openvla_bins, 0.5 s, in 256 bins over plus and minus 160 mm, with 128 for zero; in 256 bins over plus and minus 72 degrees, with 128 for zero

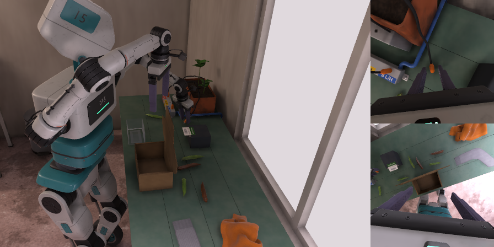R -103 -92 1278, -6 84 54, -28 51 -81, 128. L 2 -25 1924, 10 70 70, 70 45 -55, 40. Base. Camera 1052, 6 -84 -54

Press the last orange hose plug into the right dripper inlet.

128 128 128 128 128 128 255 131 133 135 128 127 128 0 128 128 128
